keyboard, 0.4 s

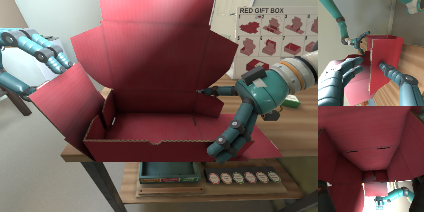R 97 194 212, -77 63 5, -7 0 -100, 126, tips 0 -95 131, 12 95 133, -12 92 136. L -173 93 200, 91 42 4, -42 91 -1, 37, tips 0 28 146, 12 -26 147, -12 -26 147. Base. Head -4 37. Camera 254, 0 60 80, 100 0 0

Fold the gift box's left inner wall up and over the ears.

L> d47 r2 w1 l7 x1 thumb 0 -1 0
